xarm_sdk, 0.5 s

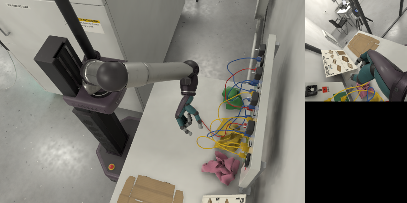R 538 -124 340, 70 -58 -42, -71 -61 -35, 19, tips 15 23 124, 15 71 126, 6 44 74, -10 40 66, -21 39 59. Base. Camera 635 -531 1276, -27 45 -85, 94 30 -14
arm.set_servo_cartesian([537.8, -123.6, 339.7, -140.3, -57.1, -84.2])
arm.set_gripper_position(165)
arm.move_thumb(15.0, 23.5, 124.2)
arm.move_index(15.3, 70.6, 125.6)
arm.move_middle(6.3, 43.6, 74.1)
arm.move_ring(-10.0, 40.0, 66.1)
arm.move_little(-21.3, 38.8, 59.5)
base.move(0.0, 0.0, 0.0)

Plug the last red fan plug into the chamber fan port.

arm.set_servo_cartesian([467.5, -50.4, 299.9, -132.7, -34.2, -117.6])
arm.move_thumb(15.5, 23.2, 124.3)
arm.move_index(15.2, 70.3, 125.6)
arm.move_middle(6.3, 43.7, 74.1)
arm.move_ring(-10.1, 40.1, 66.0)
arm.move_little(-21.0, 38.9, 59.0)
